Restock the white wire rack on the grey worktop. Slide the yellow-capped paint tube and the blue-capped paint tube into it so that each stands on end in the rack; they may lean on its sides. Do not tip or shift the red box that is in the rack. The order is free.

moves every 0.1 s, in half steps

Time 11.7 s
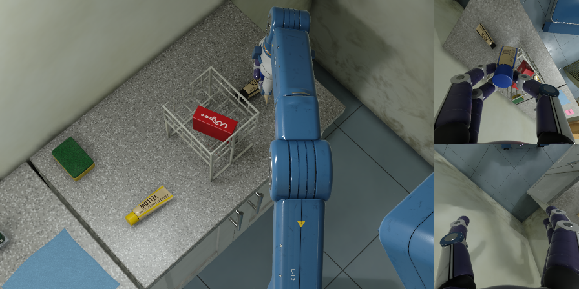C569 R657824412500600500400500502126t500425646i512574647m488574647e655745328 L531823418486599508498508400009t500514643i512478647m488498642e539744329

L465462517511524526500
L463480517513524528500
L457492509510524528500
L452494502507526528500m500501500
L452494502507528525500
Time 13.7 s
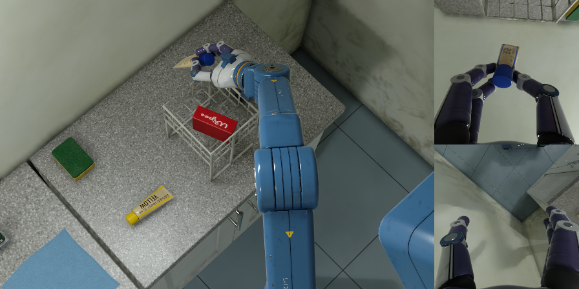C569 R657824412500600500400500502126t500425646i512574647m488574647e655745328 L499822427440558556430497428009t500514643i512478647m488497644e533738324

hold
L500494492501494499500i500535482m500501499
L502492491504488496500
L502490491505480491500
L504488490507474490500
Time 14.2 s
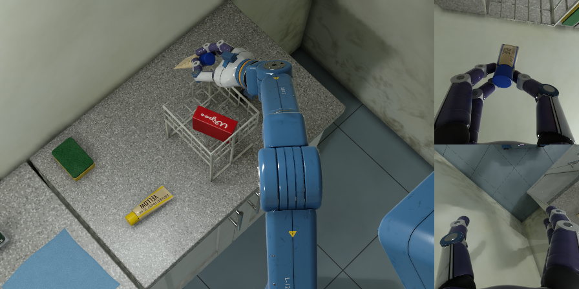C569 R657824412500600500400500502126t500425646i512574647m488574647e655745328 L499821426438559552436501423009t500514643i512478647m488497644e535738324

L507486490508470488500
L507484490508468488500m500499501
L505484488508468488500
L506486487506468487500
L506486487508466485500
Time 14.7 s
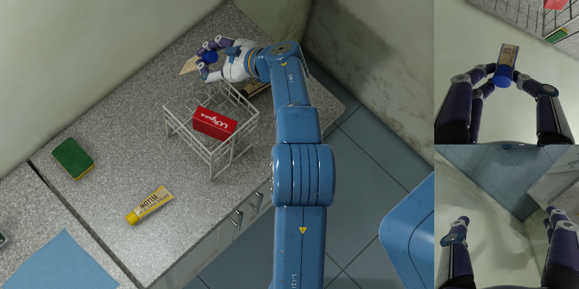C569 R657824412500600500400500502126t500425646i512574647m488574647e655745328 L501818424432563537461512409010t500514643i512478647m488496644e539740326

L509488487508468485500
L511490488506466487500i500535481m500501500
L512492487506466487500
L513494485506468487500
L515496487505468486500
